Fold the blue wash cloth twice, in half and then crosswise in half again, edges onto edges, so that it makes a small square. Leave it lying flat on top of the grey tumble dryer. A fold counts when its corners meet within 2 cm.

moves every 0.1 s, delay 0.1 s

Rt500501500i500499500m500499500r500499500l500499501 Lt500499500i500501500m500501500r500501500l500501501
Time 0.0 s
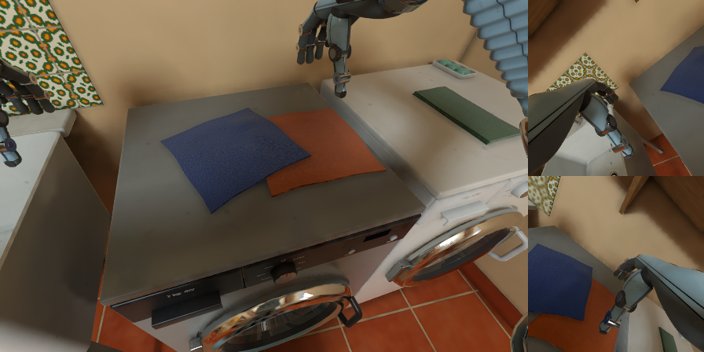C547 R525545353500600500471500596108t516523626i525655627m507655627r489656622l472656603e594545306 L411554326500600500529500404108t516477626i525345627m506345627r489344622l472344603e381551242

R500504498t500508502i500488500m500488500r500488500l501493503e504499497 L508503500500499500500t500492502i500512500m500512500r500512500l500507503
R499512497500499500500t500510502i500488500l500491503e510497491 L522508502500497500500t500490502l500509503e505499515
R498520496t500510500i500488500m500488500r500488500l500489501e512502489 L535512504500495500500t500490500i500512500m500512500r500512500l500513501e507491522
R498525494500498500500t500512500i500488500m500488500r500488500l500489499 L545515504500493500500t500488500i500512500m500512500r500512500l500511499e510481529
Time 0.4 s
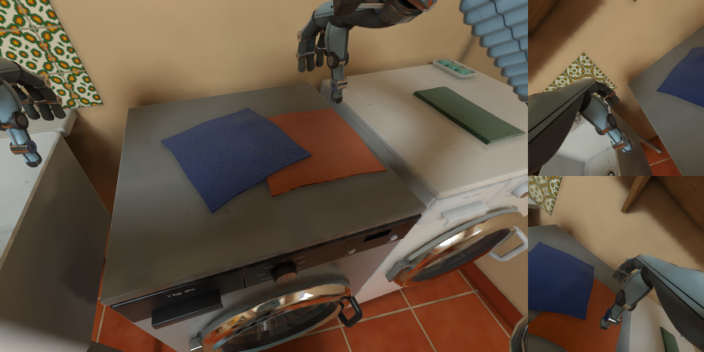C547 R524548353500600500470500595097t516531628i525644627m506644627r489645622l473647607e597545304 L418556326500600500532500405097t516469628i525356627m506356627r489355622l472353607e382551245

R497527493t500510499i500488500m500488500r500488500l500489499 L549517504500493500500t500490499i500512500m500512500r500512500l500510499e514479535
R497528493500498501500t500508499i500495500m500495500r500495500l500496500 L549518504500493500500t500492499i500505500m500505500r500505500l500504499e520480540
R497528493500498501500t500507499i500497500m500497500r500497500l500497500 L549518504500493499500t500493499i500503500m500503500r500503500l500502500e526481543
R498528493500498500500 L550518505500493499500l500501500e531481544
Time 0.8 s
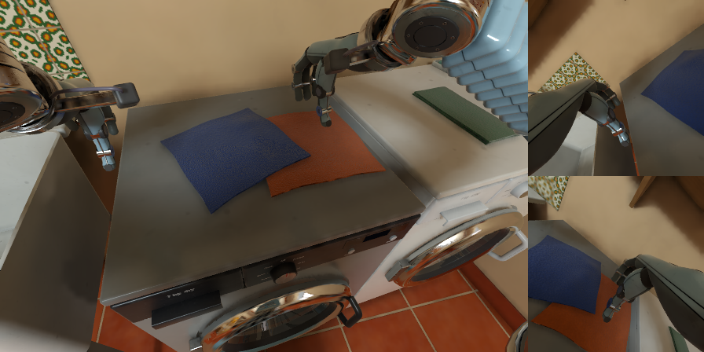C547 R523560350500600500467500594075t516542628i525633627m506633627r489633622l473636606e600551300 L439564328500600500543501410074t516458628i525367627m506367627r489367622l472365606e388543260

R497527493500498500500t500504500 L549519505499494500500t500496500m500502500e537480543
R497527493500498500500t500501500i500499500e503520490 L549520504499495500500t500499500i500501500m500501500e540480539
R497526494t500502500i500497500m500498500e500522491 L547521504500496499500t500497500i500503500m500502500e541481534
R497524494t500501500i500499500m500499500e501519491 L544522504t500499500i500501500m500501500e540481528
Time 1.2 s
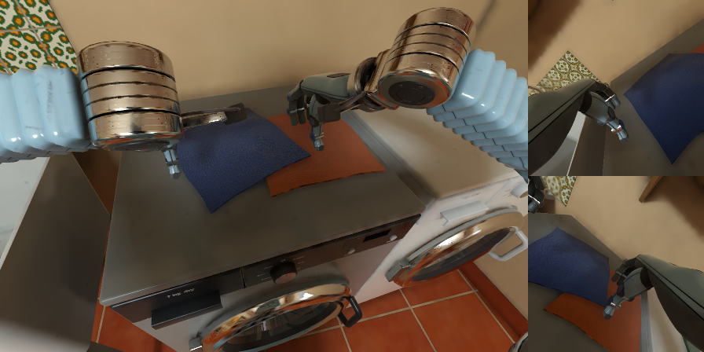C547 R522572347500600500465500594069t516545628i525631627m506631627r489632622l473634606e602558295 L460573330500600500551500414069t516454628i525369627m506369627r489368622l473366606e404534279

R498520495t500504500i500498500m500498500 L536519503t500499500i500499500m500499500e534483520
R498515496t500501500i500501500m500501500 L527514502m500499500e525486513
R498508497m500501500 L516508501i500499500e515491507
L506502500500500500500
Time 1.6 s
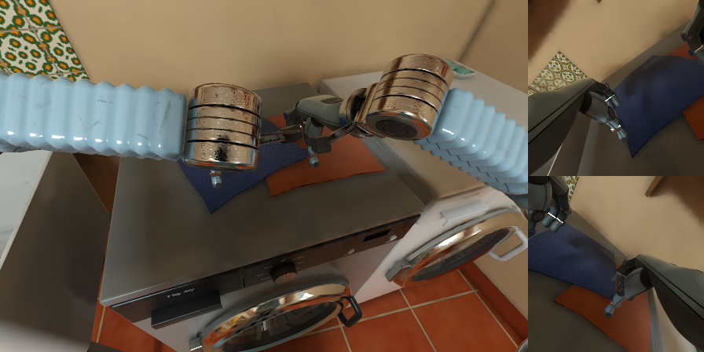C547 R521581345500600500465500594066t516548628i525630627m506630627r489632622l473634606e602565292 L474581332500600500552500415068t516453628i525369627m506369627r489368622l473366606e419527289

Ri500501500
hold
hold
L500505499500499499500e500498500
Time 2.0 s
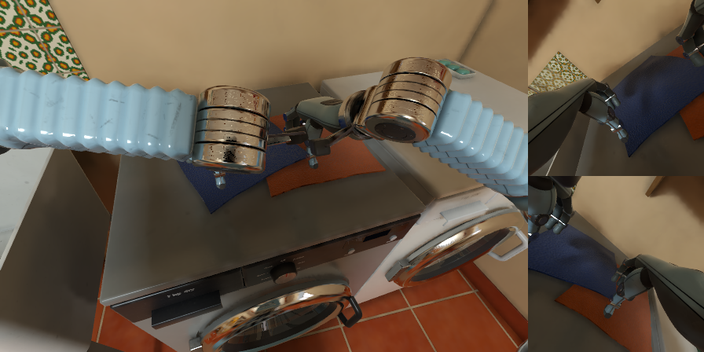C547 R520581345500600500465500594067t516547628i525631627m506631627r489632622l473634606e602565292 L475581332500600500552500415068t516453628i525369627m506369627r489368622l473366606e421526290

L501514499500498499500e504498502
L501520500500498500500e507497503
R500500500 L501522500500498500500e507496503
L501519499e507499503
